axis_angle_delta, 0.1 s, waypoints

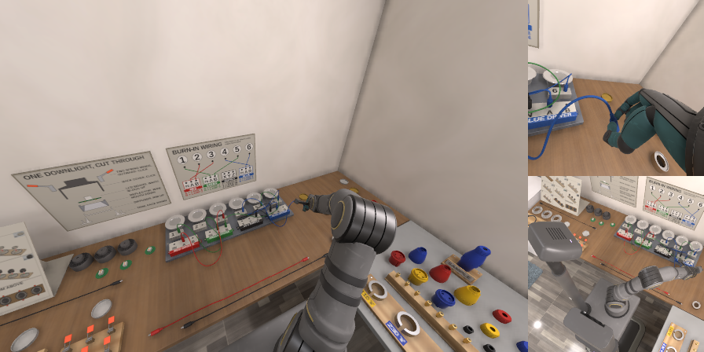R 490 -310 152, 33 12 -94, 63 -77 12, 2, tips 16 29 90, 15 48 92, 6 38 53. Base. Camera 19 121 756, 75 -34 -57, -42 -91 0

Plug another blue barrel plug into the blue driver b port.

position: 3.0 0.6 0.7; rotation: 0.65 -0.71 -0.27 9.1; gripper: 0.1; thumb: 0.2 1.7 -1.0; index: 0.4 -1.5 -1.1; middle: 0.0 0.0 0.0
base: 0.0 -0.1 0.0
